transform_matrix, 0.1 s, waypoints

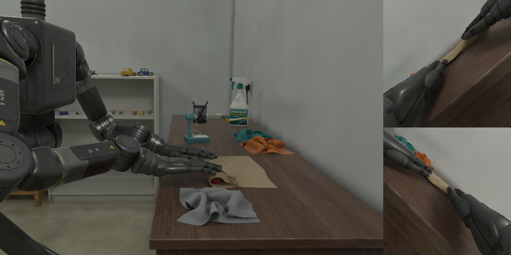R 462 -140 773, 44 13 -89, 86 25 45, 30, tips 56 104 74, 27 143 97, 4 154 102, -18 145 97, -40 123 85. L 471 38 758, 46 -9 -88, -87 18 -47, 30, tips 56 -104 74, 27 -145 95, 4 -154 102, -18 -145 97, -40 -123 86. Base. Camera 429 -964 1108, 5 98 -18, 100 -4 1
right matrix: -0.279 0.856 0.435 0.462 0.960 0.247 0.130 -0.140 0.004 0.454 -0.891 0.773; gripper: 0.030; thumb: 0.056 0.104 0.074; index: 0.027 0.143 0.097; middle: 0.004 0.154 0.102; ring: -0.018 0.145 0.097; little: -0.040 0.123 0.085
left matrix: -0.199 -0.866 0.459 0.471 -0.980 0.177 -0.092 0.038 -0.001 -0.468 -0.884 0.758; gripper: 0.030; thumb: 0.056 -0.104 0.074; index: 0.027 -0.145 0.095; middle: 0.004 -0.154 0.102; ring: -0.018 -0.145 0.097; little: -0.040 -0.123 0.086
base: 0.000 0.000 0.000

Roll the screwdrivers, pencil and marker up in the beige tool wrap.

right matrix: -0.279 0.856 0.434 0.470 0.960 0.247 0.131 -0.139 0.005 0.453 -0.891 0.771; index: 0.027 0.144 0.097; middle: 0.004 0.153 0.103; ring: -0.018 0.145 0.098; little: -0.039 0.123 0.085
left matrix: -0.199 -0.871 0.448 0.479 -0.980 0.179 -0.087 0.040 -0.004 -0.457 -0.890 0.754; gripper: 0.027; thumb: 0.055 -0.104 0.074; index: 0.026 -0.137 0.103; ring: -0.018 -0.145 0.098; little: -0.040 -0.123 0.085
